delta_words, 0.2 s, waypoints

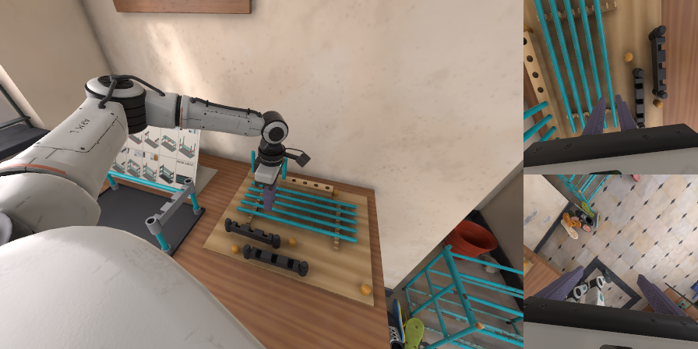R 470 309 -179, 0 100 0, 26 0 -97, 128. L 24 480 437, 0 100 0, -33 0 -94, 25. Base. Head 40 40. Camera 574, 0 64 77, 100 0 0

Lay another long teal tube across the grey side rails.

R away 1 tipaway 0 L right 4 down 26 tipaway 0 B499500500 E499500
